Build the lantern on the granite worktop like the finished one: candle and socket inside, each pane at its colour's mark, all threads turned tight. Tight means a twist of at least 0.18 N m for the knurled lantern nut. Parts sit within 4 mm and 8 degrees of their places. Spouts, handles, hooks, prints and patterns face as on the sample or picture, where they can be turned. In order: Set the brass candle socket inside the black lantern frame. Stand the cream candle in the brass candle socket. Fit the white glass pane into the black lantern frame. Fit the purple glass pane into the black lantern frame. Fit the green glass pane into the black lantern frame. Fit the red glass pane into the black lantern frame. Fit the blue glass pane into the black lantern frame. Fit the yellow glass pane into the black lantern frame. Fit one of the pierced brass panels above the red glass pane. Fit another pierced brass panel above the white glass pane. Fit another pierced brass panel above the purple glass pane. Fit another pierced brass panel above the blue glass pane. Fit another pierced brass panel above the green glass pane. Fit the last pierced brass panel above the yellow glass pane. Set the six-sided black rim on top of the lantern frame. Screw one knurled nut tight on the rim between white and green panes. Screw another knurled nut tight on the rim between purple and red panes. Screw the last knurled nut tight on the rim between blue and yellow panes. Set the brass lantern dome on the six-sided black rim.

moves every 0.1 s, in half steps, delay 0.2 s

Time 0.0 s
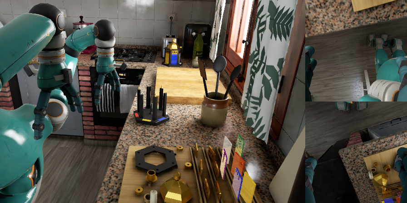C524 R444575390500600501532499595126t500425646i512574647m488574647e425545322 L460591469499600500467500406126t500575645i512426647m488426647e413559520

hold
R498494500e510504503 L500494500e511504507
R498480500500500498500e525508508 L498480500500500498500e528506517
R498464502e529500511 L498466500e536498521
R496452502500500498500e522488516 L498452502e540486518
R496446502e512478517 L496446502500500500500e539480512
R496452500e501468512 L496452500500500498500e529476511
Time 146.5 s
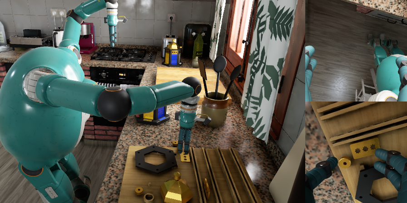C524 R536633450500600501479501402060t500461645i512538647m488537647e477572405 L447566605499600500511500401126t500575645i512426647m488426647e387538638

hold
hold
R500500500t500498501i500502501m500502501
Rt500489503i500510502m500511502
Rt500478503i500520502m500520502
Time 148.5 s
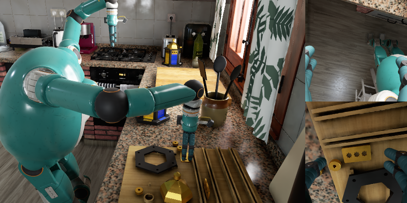C524 R537633447500600502487502401092t500443646i512551647m488552647e475572403 L447566605499600500511500401126t500575645i512426647m488426647e387538638

Rt500508500i500494494m500494497
Rt500508498i500496495m500495493
Rt500509494i500499498m500498496
Rt500508493i500500499m500499498
Rt500502502i500497499m500497498
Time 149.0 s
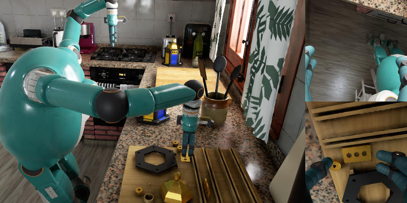C524 R537633447500600502487502401067t500454645i512538639m488539640e475572403 L447566605499600500511500401126t500575645i512426647m488426647e387538638

Rt500499501i500500499m500500499
Rt500503497i500499500m500499500
Rt500507497i500497500m500497500
Rt500502496i500501500m500501500
Rt500500498
Rt500499498
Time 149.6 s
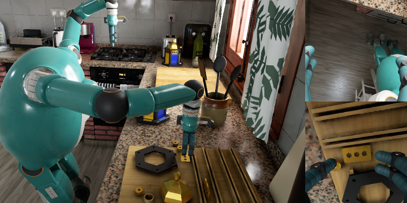C524 R537633447500600502487502401056t500463639i512535638m488536638e475572403 L447566605499600500511500401126t500575645i512426647m488426647e387538638

Rt500499498m500501500
R500508500
R500524500500500498500
R498534500
R498532500
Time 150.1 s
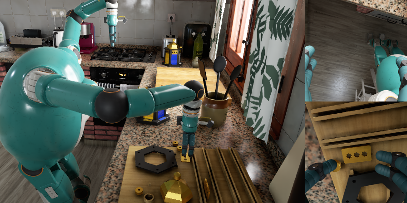C524 R537635447500600502487502401059t500462637i512537638m488537638e475572403 L447566605500600500511500401126t500575645i512426647m488426647e387538638

R500522500
R500510500
hold
R500500500
hold
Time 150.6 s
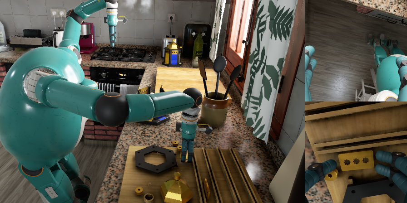C524 R537641447501600502487502401059t500461636i512537638m488537638e475575403 L447566605499600500511500401126t500575645i512426647m488426647e387538638

R500502500
R500504500
R500506500
R500506500
R500506500
R500506500
R500506500
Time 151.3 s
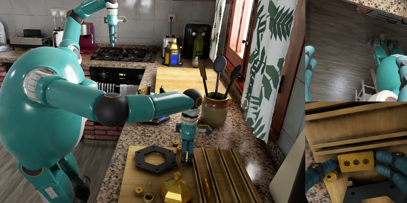C524 R537642447501600502487502401059t500461636i512537638m488537638e475576403 L447566605499600500511500401126t500575645i512426647m488426647e387538638

R500506500
R500500500
hold
hold
hold
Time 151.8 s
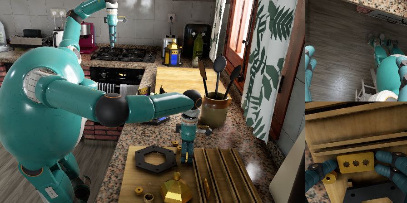C524 R537642447501600501487501401059t500461636i512537638m488537638e475576403 L447566605499600500511500401126t500575645i512426647m488426647e387538638

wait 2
R500504500t500503497i500495493m500495493
R500508500t500505493
R500510502t500505494i500495494m500495494
Rt500503496i500496498m500495498
R500502500i500496500m500500501
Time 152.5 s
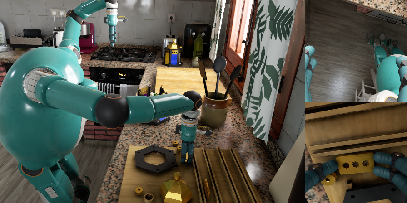C524 R537643447501600501487502401050t500465632i512532632m488533632e475576403 L447566605499600500511500401126t500575645i512426647m488426647e387538638

Rt500500501i500495500
Rt500500504i500499500m500499500
Rt500503503i500498499m500497499
Rt500504502
hold
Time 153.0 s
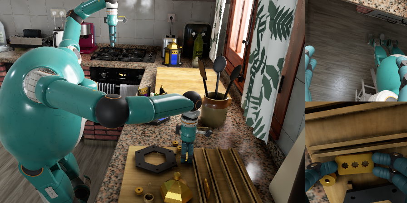C524 R537643447501600502487502401050t500464632i512530631m488532632e475577403 L447566605500600500511500401126t500575645i512426647m488426647e387538638

Ri500497499
hold
L504500500498498498500
L506502501494496497500
L510504503490496497500
L514506501488496497500e507522513
L518508498485494495500e511526515
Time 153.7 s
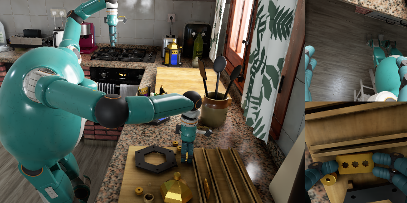C524 R537643447501600502487502401050t500465633i512531631m488532631e475576403 L447566605501600497513497401126t500575645i512426647m488426647e387539639

L520510496483494496500e518536520
L525510494482494496500e528540521
L533510489480496496500e536542521
L536510480480496498500e546540518
L540512472480498500500e556542515
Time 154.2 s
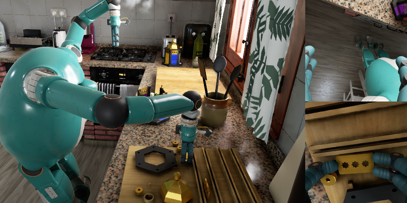C524 R537643447501600502487502401050t500465633i512531631m488532631e475577403 L452569604505598483517482403126t500575645i512426647m488426647e392548644

L545508462480500500500e565540510
L548508453480500504500e577536503
L549502441482504504500e582524494
L549500429486506505500e587516486
L544496419491506507500e592506475
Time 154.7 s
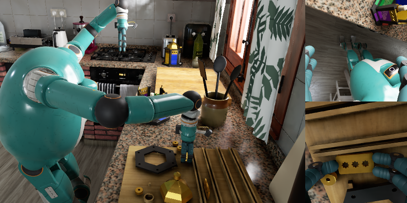C524 R537643447501600502487502401050t500465633i512531631m488532631e475576403 L463571595505593464519464409126t500575645i512426647m488426647e408559647

L540494412495508507500e591498467
L535492406501508506500e588484457
Rt500503499i500498500m500498500 L529492401505508508500e587474447
L520488398509508505500e579462440
L512490398512508503500e570456435
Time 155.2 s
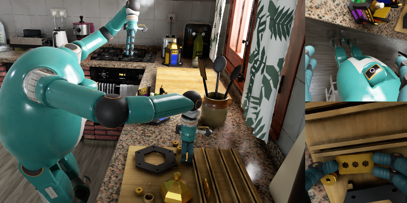C524 R537643447501600502487502401049t500465633i512531631m488532631e475576403 L474570572496591458515459410126t500575645i512426647m488426647e434560639

L505492401516506500500e560450430
L499494406518504500500e549446427
L496496412520502498500e539444426
L492502420520502496500e531450429
L489502429520500494500e520448432
